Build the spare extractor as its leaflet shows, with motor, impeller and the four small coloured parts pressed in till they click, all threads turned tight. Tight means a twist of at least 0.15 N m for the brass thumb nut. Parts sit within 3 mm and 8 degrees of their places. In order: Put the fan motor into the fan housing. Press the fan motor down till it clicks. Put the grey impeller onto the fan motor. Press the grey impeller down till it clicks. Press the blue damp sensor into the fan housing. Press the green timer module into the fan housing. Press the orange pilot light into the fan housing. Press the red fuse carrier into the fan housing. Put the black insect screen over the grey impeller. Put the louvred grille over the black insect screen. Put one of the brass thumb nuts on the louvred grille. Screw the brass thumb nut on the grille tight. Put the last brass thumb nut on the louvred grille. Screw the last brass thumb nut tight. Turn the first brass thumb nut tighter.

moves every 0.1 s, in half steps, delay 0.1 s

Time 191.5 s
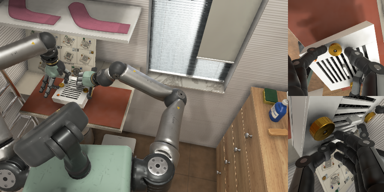C551 R428705444437561548423443471000t500491644i523505647m500506648r477501646e541686400 L402706438500600500560500580032t500525645i523402633m500476646r477400631e363624373

L499498498500398500500i500496496e504500502
L497498500500400500500i500497497e504498499
L499498498500398500500e503502503
L499500498500400500500e501500502
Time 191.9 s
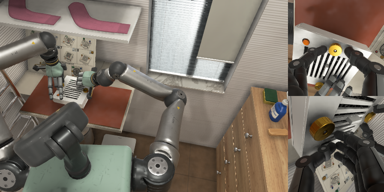C551 R428705444437561548423443471000t500491644i523505647m500506648r477501646e541686400 L401706438500600500486500599032t500525645i523399630m500476646r477400631e363623373

L499500498500406500500
Rm500497498 L500498497500440500500
hold
hold
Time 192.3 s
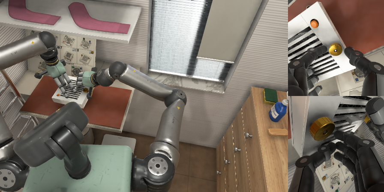C551 R428705444437561548423443471000t500491644i523505647m500506648r477501646e541686400 L401706438500600500430500572032t500525645i523398629m500476646r477400631e363624374

hold
Lt500497500m500503500r500498498
Lt500496500m500505500
hold
L500500500500502500500t500496500m500505500
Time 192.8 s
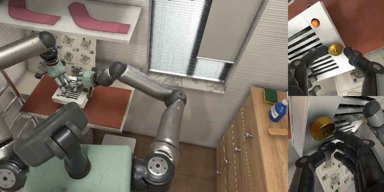C551 R428705444437561548423443471000t500492644i523505647m500506647r477501646e541686400 L401706438500600500430500571027t500523644i523398629m500479646r477400632e362624374

Lt500496500m500505500
L500498500500502500500t500496500m500499500
Rm500496499 Lt500496501m500499500
Lt500496499i500501501m500509497
